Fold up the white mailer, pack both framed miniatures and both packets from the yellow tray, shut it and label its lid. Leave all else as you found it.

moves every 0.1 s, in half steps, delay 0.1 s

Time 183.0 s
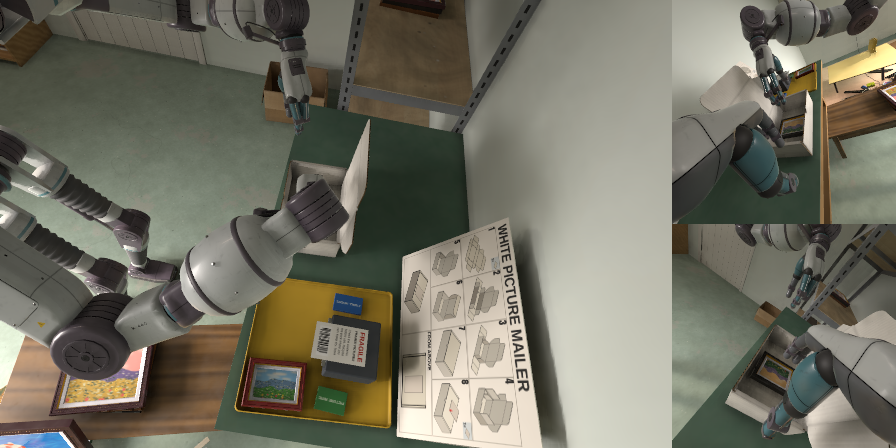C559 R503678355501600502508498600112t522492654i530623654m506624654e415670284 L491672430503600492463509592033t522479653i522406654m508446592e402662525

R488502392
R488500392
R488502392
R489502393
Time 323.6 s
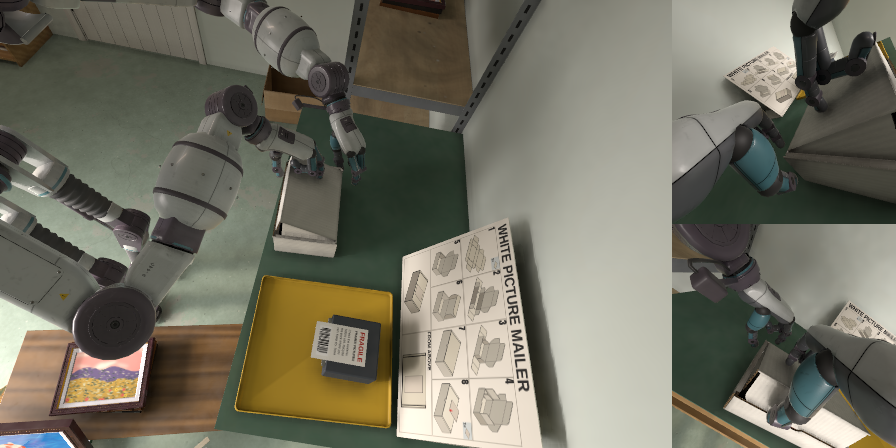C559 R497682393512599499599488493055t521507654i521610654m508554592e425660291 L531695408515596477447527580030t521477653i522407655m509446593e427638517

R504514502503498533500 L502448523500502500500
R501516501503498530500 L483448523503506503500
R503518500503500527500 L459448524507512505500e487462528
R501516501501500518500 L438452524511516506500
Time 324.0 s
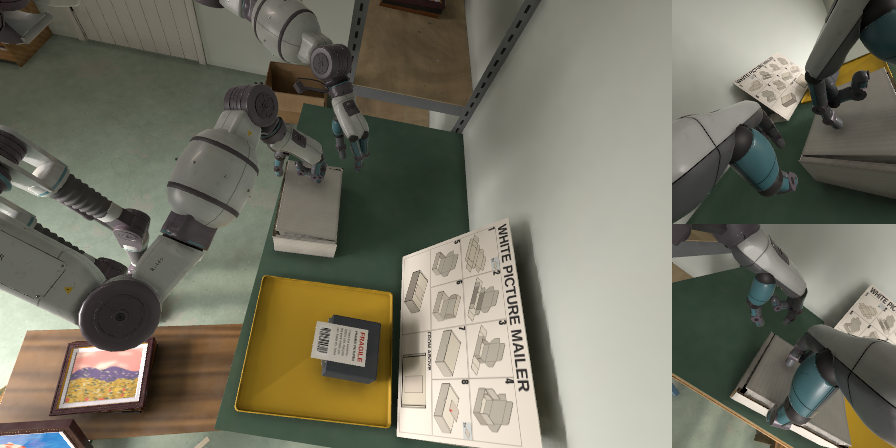C559 R498684393492600501599508493054t521507654i521608654m508554592e427659295 L530684412514596478448526581030t521477653i522407655m509446593e426634521

Ri500498501 L432452524512518508500
Ri501499501 L450466516510514508500
L478484509
R500512500t500501500
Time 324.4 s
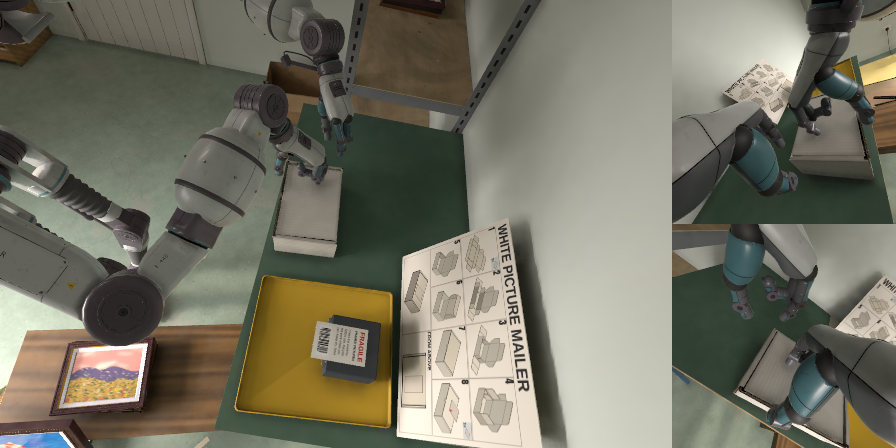C559 R497685393486599501599514493054t521507654i521609655m508554592e428659296 L518675417509598484456519588030t521477653i522407655m509446593e422627527

hold
hold
hold
R499474496i501497500e509482498 Lt500497500i500502500
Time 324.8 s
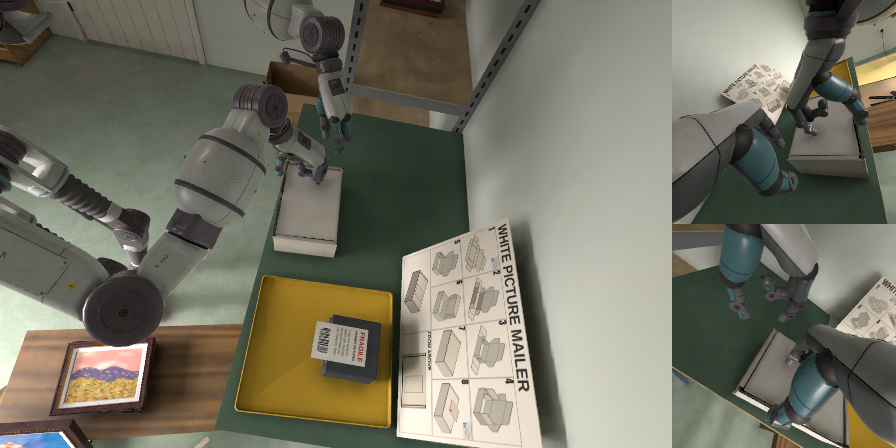C559 R497685393486599501599514493053t521508654i521608655m508554592e428659296 L517675417508598484457518588030t521477653i522407655m509446593e422627527

R499440487500500500500t500504500i500494500e515468492 Lt500494500i500504500
R502430460499504487500t500508500i500492500e500470462 Li500504500
R497456429500508476500t500510500i499490500e473490429 Lt500495500i501504500
R496478404500510467500t500510500i500489500e452504406 Lt500496500i501504500
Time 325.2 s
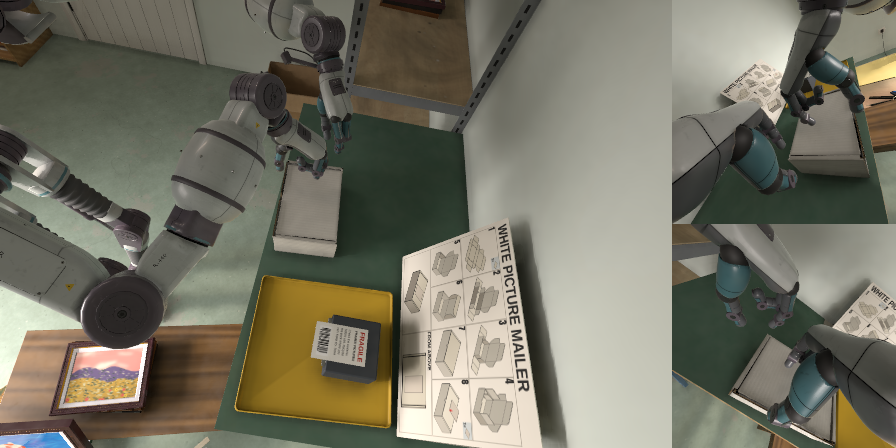C559 R498675388492600501599508491045t521513654i521601655m508554593e427655289 L518675418507598484457518588023t522472653i522410655m509446593e422627527

R496490398502510463500t500510500i501489500e439510398 Lt500496500i501504500
R497500399500510462500t500509500i501489500e431512401 Lt500496500i500504500
R499502401499510463500t500509500i500495500e426512405 L501502499t500495500i500504500
R499502401499512463500t500508500i500495500e422510412 L505500490t500495500i500504500
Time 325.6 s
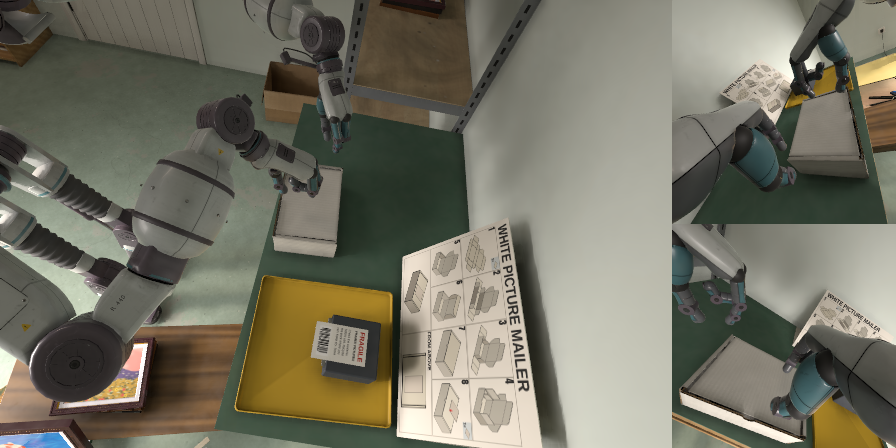C559 R498673370514599501598486485028t521523654i522589655m508554592e418656274 L517675417508598484457518588017t522468653i523415655m509446593e422627527

R496504401500512462500t501507498i501490498m500500499e416510414 L504502478t499496500i500504500
R497502399500510462500t500500499i500498500m500500501e412508418 L507500461t499495500i500504500
R497504399500510462500t500501500i500501500m500500501e410508422 L508502455t500495500i501504500
R499504398499510460500t501509498i501493498m500500499e410506431 L507500469t500495500i500504500
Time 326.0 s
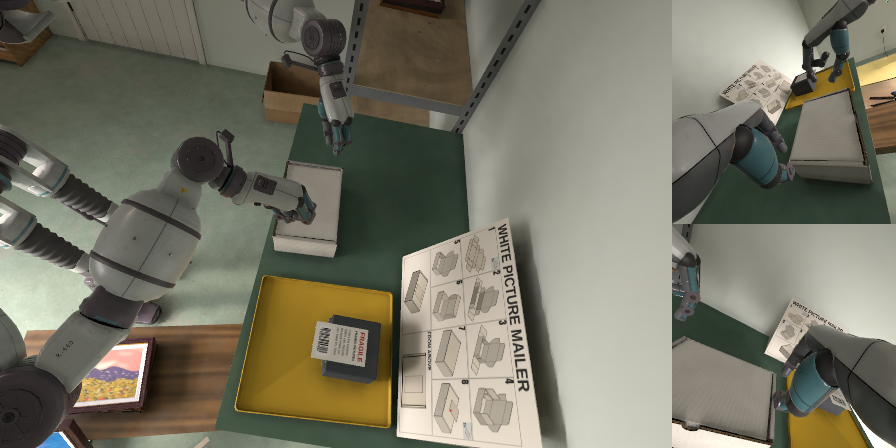C559 R498672350539592499590462478016t521532652i523581654m508554592e401658256 L518675413507598484457518588009t521462654i523419655m509446593e424627524

R499504401499512460500t500499500i500501500m500501500e409504437 Lt500495499i500504500
R499502401499512460500t500499500i500501500e410502444 Lt500495500i500504500
R497502402499512460500t499496501i499505501m500500501e412502451 L499500501500500500500t500496500i501504500
R499506401499510460500t500499501e417502457 Lt500497500i501504500
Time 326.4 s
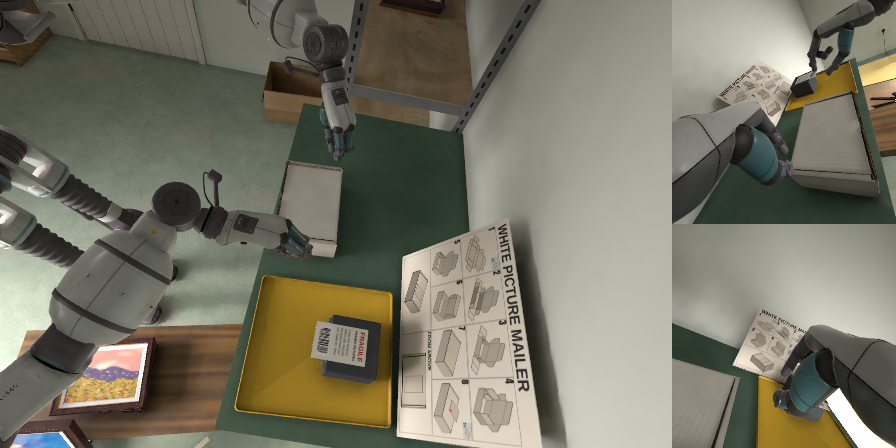C559 R499672330562579494575439472016t522533652i523582654m508555593e383658243 L519675409508598484457518588001t521456653i524424655m509446593e427628522

R500506400499510460500e422500463 Lt500496500i501504500
R502508398499510460500e429500470 Lt500496500i500504500
R502504401499512460500e439500477 Lt500496500i500504500
R501512404500512462500e448504485 Lt500497500i500504500
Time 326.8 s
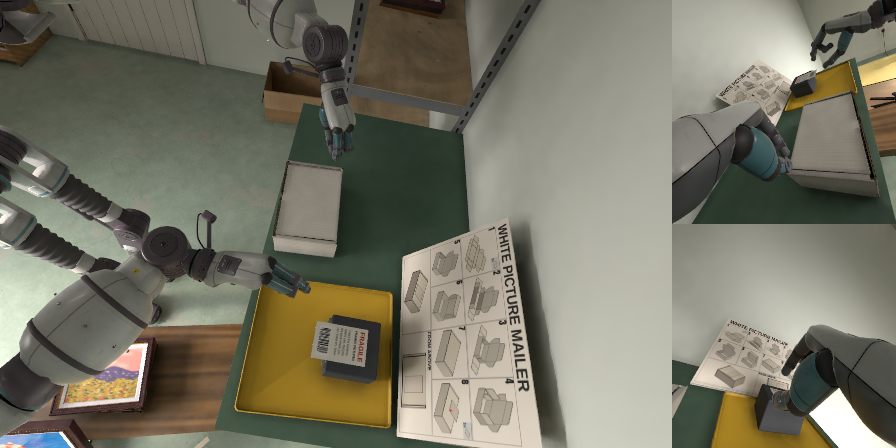C559 R499672309579560489554422468017t521532653i523584654m508554593e367658235 L519675409507598484457517588000t522452653i525429655m509446593e427628522

R504522412500510465500e461512493 Lt500498500i501505500
R507544439498506474500e477522505 Lt500496499i501504499
R510562469498504486500e494530514 Lt502483494i503516494m500500497
R512570489e503532521 Lt503470487i505528487m500501496
